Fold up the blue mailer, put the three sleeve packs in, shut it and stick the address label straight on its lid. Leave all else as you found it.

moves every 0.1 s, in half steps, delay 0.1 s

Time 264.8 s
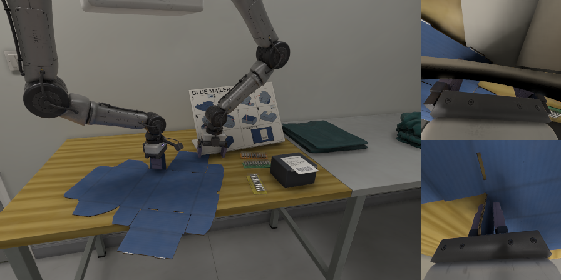C523 R446613448500600500482500402013e387531404 L498614474488599503597511519094e559511489

hold
R501504497
hold
hold
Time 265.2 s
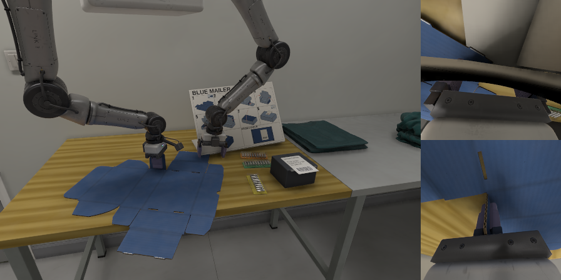C523 R446613448500600501483501401002e387531404 L498614474488599503598511519094e559511489

hold
R499504498 L502500506
R497504499 L505500509
R496504501 L509500512
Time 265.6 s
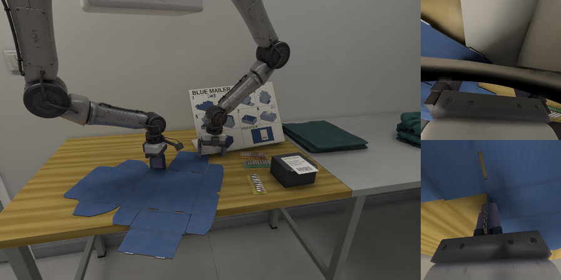C523 R446613448500600501484501401002e387531404 L498614474488599503597512519094e559511489

R494504502 L510500516
R492504501499504503500 L512500517
R489504498 L512502517
R486504497 L515502518
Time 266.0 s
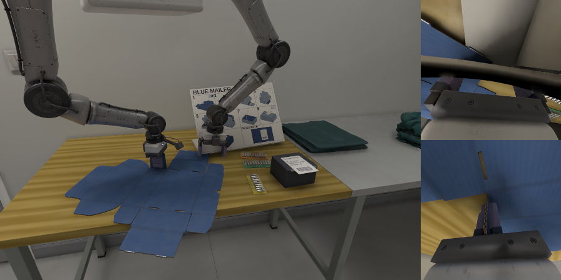C523 R446613449502600502484502401002e387531404 L499614475487599502597512520094e560510490

R484506497 L518500521
R483506495 L521502522
R481508494 L521502524
R478508491 L523502523
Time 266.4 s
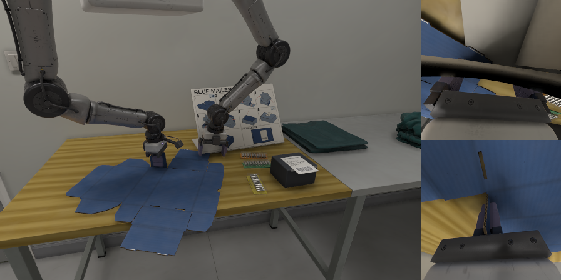C523 R446613451503600502484503401002e386531405 L499614477486599502597513520094e560509491

R476508492 L526502525
L526502525
hold
hold
